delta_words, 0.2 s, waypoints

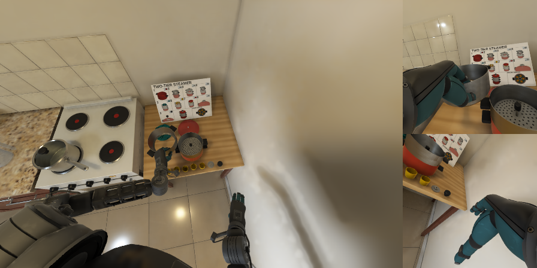R 165 763 -23, 20 98 8, 23 -13 96, 96, tips 15 -12 123, 21 106 124, 4 106 125, -13 107 122. L -184 744 263, 23 79 56, 53 38 -75, 0, tips 17 -40 123, 22 -54 126, 3 -51 124, -12 -57 120. Base. Head 25 63. Camera 1740, 0 89 45, 100 0 0

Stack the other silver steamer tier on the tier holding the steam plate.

R away 1i500500500r500500500 L right 22 up 14 near 2 tipaway 1 cw 10 tipleft 1t503467481i497524488m502508495r500500500 B500500500
